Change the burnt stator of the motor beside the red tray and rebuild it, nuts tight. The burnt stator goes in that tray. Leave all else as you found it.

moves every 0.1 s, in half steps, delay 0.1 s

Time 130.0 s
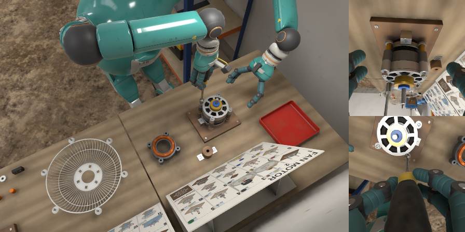C562 R520670372500600500437500423015t500483645i512515646m488516646e448605352 L557697381450582473548500412105t500561646i512440647m488439647e582637470

R500498498500406500500
R500500498500388500500e505526481
R500500498500386500500
R500500500500386500500t500521490i500484493
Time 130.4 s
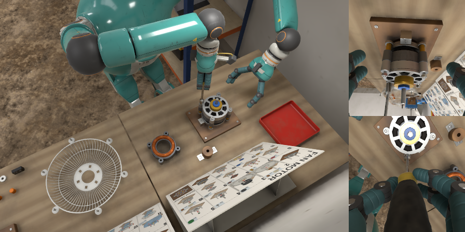C562 R520670372500600500497500400015t500483645i512515646m488516646e449609349 L557697381450582473548500412105t500561646i512440647m488439647e582637470

R500500498500386500500e503522485
R500500498500388500500
R500500500500388498500
R500500500500386500500e504522489
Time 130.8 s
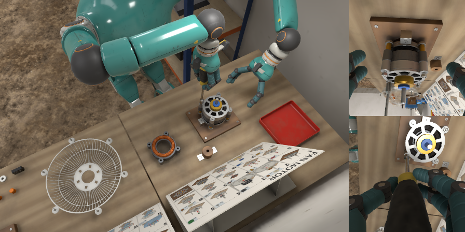C562 R520670372500600500573500432015t500483645i512515646m488516646e450614345 L557697381450582473548500412105t500561646i512440647m488439647e582636470

R502500498498386500500
R502500500498388500500
R502500500500386500500e506522491
R502500500500386500500
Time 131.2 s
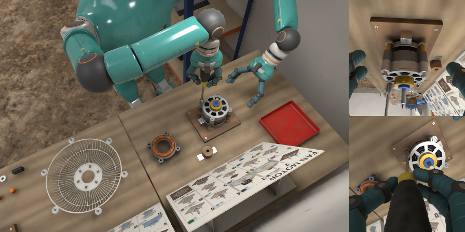C562 R520670372500600500600500510015t500483645i512515646m488516646e451619343 L557697381450582473548500412105t500561646i512440647m488439647e582637470

R500500500500386500500
R500500502500386500500e507518495
R502500502500386500500
R500500502500386500500
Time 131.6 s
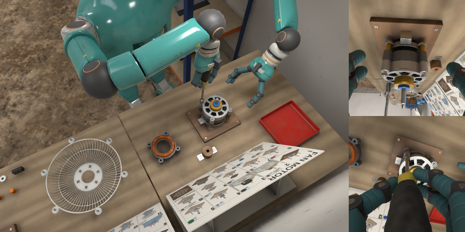C562 R520670372500600500559500581015t500483645i512515646m488516646e453624341 L557697381450582473548500412105t500561646i512440647m488439647e582637470

R500500500500386500500e505518495
R500500502500386500500
R500500502500386500500
R500500502500388500500e504502501
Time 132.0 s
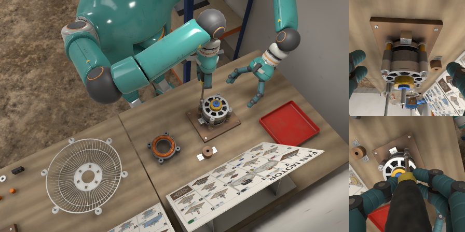C562 R520670372500600500478500597015t500483645i512515646m488516646e455628340 L557697381450582473548500412105t500561646i512440647m488439647e582637470

R500500502500388500500e498492502
R498498502500386500500
R498498500500386500500e500500500
R498500500500386500500e498496500
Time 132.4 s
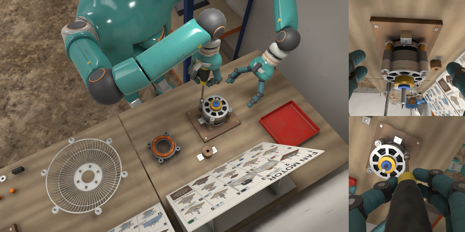C562 R520670372500600500412500548015t500483645i512515646m488516646e455629340 L557697381450582473548500412105t500561646i512440647m488439647e582637470

R498498500500394500500
R498498500500432500500
R500500500500476500500
hold
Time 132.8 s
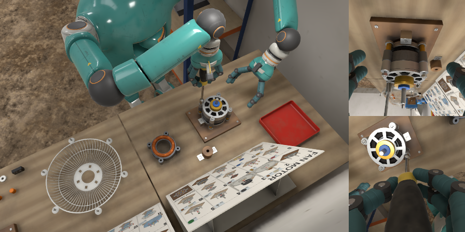C562 R520670372500600500401500489015t500483645i512515646m488516646e456630340 L557697381450582473548500412105t500561646i512440647m488439647e582636470

hold
R500492500
R500484500500508500500e501486506
R500486502500550500500e497480507
R500494500500594500500e493478505
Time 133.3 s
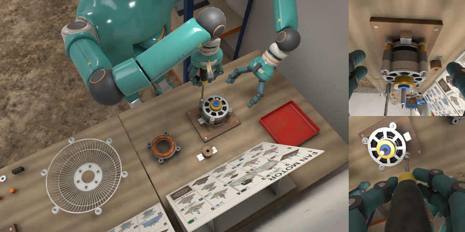C562 R520668372500600500400500491015t500483645i512515646m488516646e456629340 L557697381450582473548500412105t500561646i512440647m488439647e582637470

R502500500500616500500
R502500498500620500500e491478506
R500500498502620500500
R500498500502620500500e489476506
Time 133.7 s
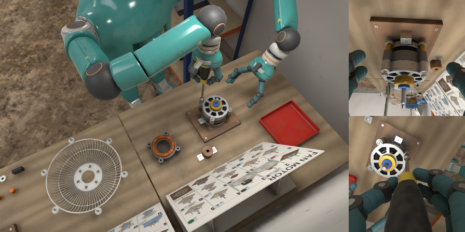C562 R520668372500600500431500572015t500483645i512515646m488516646e454624342 L557697381450582473548500412105t500561646i512440647m488439647e582637470

R500498500500620500500
R500498498500620500500e489474508
R500500498502620500500
R500498498502622500500e492476510
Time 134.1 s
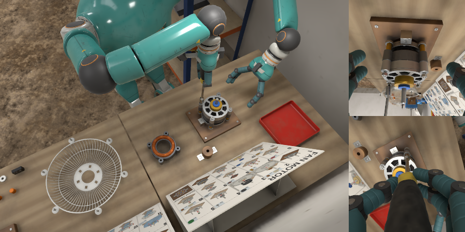C562 R520668372500600500501500600015t500483645i512515646m488516646e452620343 L557697381450582473548500412105t500561646i512440647m488439647e582637470

R500500500500620500500
R500498500500620500500e492474512
R498500500502620500500
R498500500502620500500e490472514
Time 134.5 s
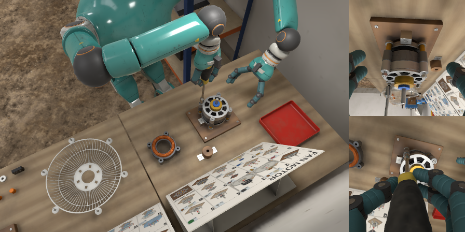C562 R520667372500600500579500561015t500483645i512515646m488516646e451615345 L557697381450582473548500412105t500561646i512440647m488439647e582637470

R498500500502620500500
R498498500500620500500e493472518
R498498500500620500500
R498498502500620500500e494470521
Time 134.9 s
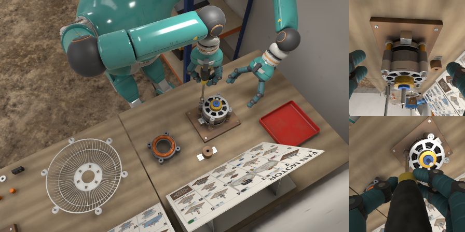C562 R520668372500600500597500476015t500483645i512515646m488516646e449609348 L557697381450582473548500412105t500561646i512440647m488439647e582637470

R500500502502620500500
R500500502502620500500e496472523
R500500500500620500500
R500498502500618500500
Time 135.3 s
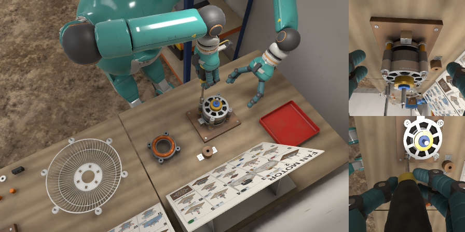C562 R520668372500600500542500409015t500483645i512515646m488516646e448603353 L557697381450582473548500412105t500561646i512440647m488439647e582637470

R500498502502600500500e499492508
R500498500500578500500e501510492
R500500500500554500500e503518483
R500500498500534500500e503516485
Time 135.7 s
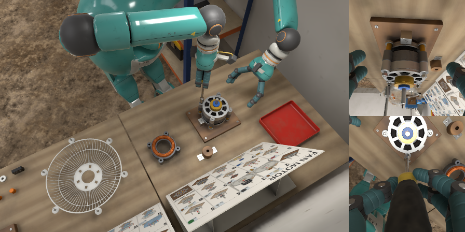C562 R520667372500600500469500405015t500483645i512515646m488516646e448601354 L557697381450582473548500412105t500561646i512440647m488439647e582637470

R500500500500518500500
R500500500
hold
hold
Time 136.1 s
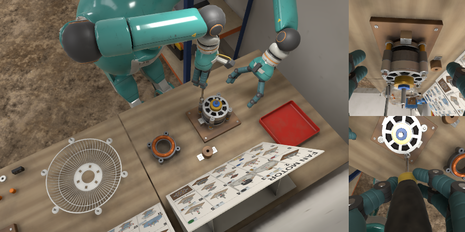C562 R520668372500600500454500411015t500483645i512515646m488516646e448603353 L557697381450582473548500412105t500561646i512440647m488439647e582637470

hold
R500504500
R500508500
R500508498
R500508500
